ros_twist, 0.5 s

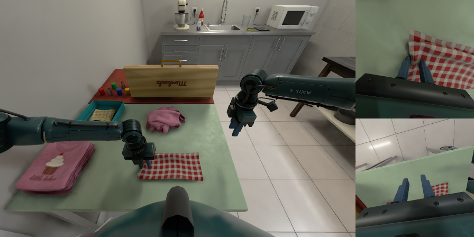R 481 -223 942, 0 1 -100, -100 0 0, 30. L 404 137 813, 1 -4 -100, 0 -100 4, 24. Base. Head 0 43. Camera 112 0 1348, 73 0 -68, 0 -100 0

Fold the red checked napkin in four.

right_twist: {linear: {x: 0.000, y: 0.000, z: 0.000}, angular: {x: 0.00, y: 0.00, z: 0.00}}
right_gripper: {position: 0.030}
left_twist: {linear: {x: 0.000, y: 0.005, z: 0.004}, angular: {x: 0.01, y: 0.01, z: 0.00}}
left_gripper: {position: 0.012}
cmd_vel: {linear: {x: 0.000, y: 0.000}, angular: {z: 0.000}}
head: {pan: 0.00, tilt: 0.00}
